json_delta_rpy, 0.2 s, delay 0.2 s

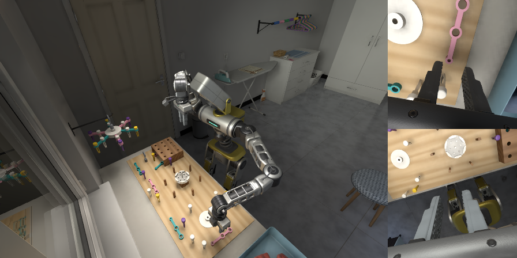R 348 1 544, 1 -2 -100, -18 -98 2, 28. L 488 387 150, 0 0 -100, 16 99 0, 28. Base. Camera 855 687 1113, -52 -62 -59, -74 67 -6

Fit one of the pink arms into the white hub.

{"right": {"position": {"x": 1.7, "y": -33.0, "z": -47.2}, "rotation": {"roll": 0.1, "pitch": -2.8, "yaw": -17.3}}, "left": {"position": {"x": 0.0, "y": -0.1, "z": -35.3}}}
